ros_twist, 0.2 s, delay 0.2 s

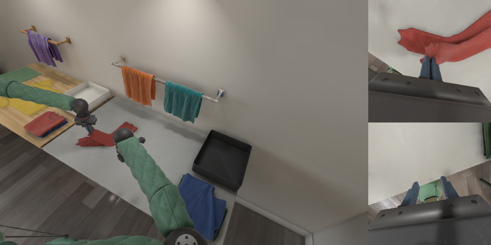R 624 -290 211, 0 0 -100, -18 -98 0, 55. L 731 134 123, -1 0 -100, 56 -83 0, 3. Base. Camera 288 -693 1011, 66 26 -70, 45 -89 9

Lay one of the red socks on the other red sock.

right_twist: {linear: {x: 0.000, y: 0.000, z: 0.000}, angular: {x: 0.00, y: 0.00, z: 0.00}}
right_gripper: {position: 0.055}
left_twist: {linear: {x: -0.038, y: 0.064, z: -0.087}, angular: {x: 0.00, y: 0.00, z: -0.03}}
left_gripper: {position: 0.000}
cmd_vel: {linear: {x: 0.000, y: 0.000}, angular: {z: 0.00}}
